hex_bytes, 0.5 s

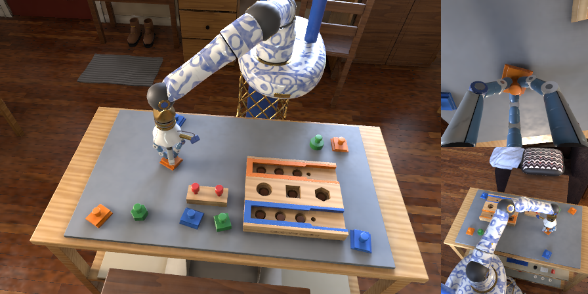R -156 802 652, -1 100 0, -75 -1 -67, 12, tips 0 -13 145, 13 7 145, -12 7 145. Base. Camera 843, 0 76 65, 100 -1 0

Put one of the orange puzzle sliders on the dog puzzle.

8447C66A37FD8027ACFF6800800800800800800800800800800800800
